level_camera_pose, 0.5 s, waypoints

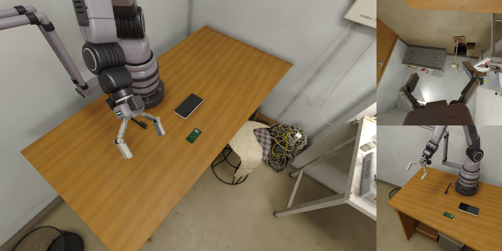R -69 350 172, 42 65 -64, 54 39 75, 92. Camera 648, 5 84 55, 100 -6 0
R483587293542565436554539575092

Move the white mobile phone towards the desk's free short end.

R502600314509591459520539590092
